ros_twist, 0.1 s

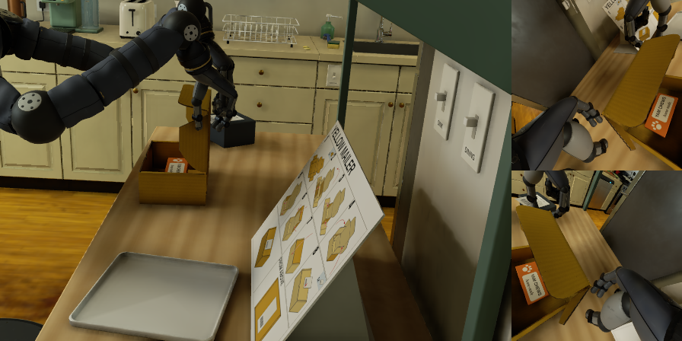R 654 -130 1062, -14 -1 -99, 82 56 -12, 29, tips 15 25 125, 24 69 125, 6 69 125, -10 40 66, -22 39 59. L 637 138 1061, -14 -1 -99, -89 44 12, 29, tips 15 -25 124, 24 -68 125, 6 -69 125, -10 -40 66, -21 -39 60. Base. Camera 752 -1356 1425, 1 94 -35, 100 1 5

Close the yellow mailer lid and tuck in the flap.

right_twist: {linear: {x: -0.026, y: 0.101, z: -0.001}, angular: {x: 0.03, y: -0.12, z: 0.00}}
right_gripper: {position: 0.029}
right_thumb: {thumb_x: 0.000, thumb_y: 0.000, thumb_z: 0.000}
right_index: {index_x: 0.000, index_y: 0.000, index_z: 0.000}
right_middle: {middle_x: 0.000, middle_y: 0.000, middle_z: 0.000}
right_ring: {ring_x: 0.000, ring_y: 0.000, ring_z: 0.000}
right_little: {little_x: 0.000, little_y: 0.000, little_z: 0.000}
left_twist: {linear: {x: -0.009, y: -0.092, z: -0.001}, angular: {x: 0.00, y: 0.00, z: 0.00}}
left_gripper: {position: 0.030}
left_thumb: {thumb_x: 0.000, thumb_y: 0.000, thumb_z: 0.000}
left_index: {index_x: 0.000, index_y: 0.000, index_z: 0.000}
left_middle: {middle_x: 0.000, middle_y: 0.000, middle_z: 0.000}
left_ring: {ring_x: 0.000, ring_y: 0.000, ring_z: 0.000}
left_little: {little_x: 0.000, little_y: 0.000, little_z: 0.000}
cmd_vel: {linear: {x: 0.000, y: 0.000}, angular: {z: 0.00}}
